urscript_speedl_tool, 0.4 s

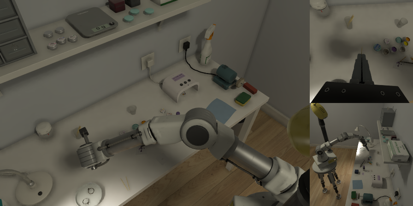R -237 853 531, -14 82 55, 94 -6 34, 1. Camera 922, -1 73 68, 100 1 0

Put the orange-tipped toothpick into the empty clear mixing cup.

speedl(in_tool([0.102, 0.114, 0.027, 0.12, -0.41, -0.58]), a=5)
rq_move(255)
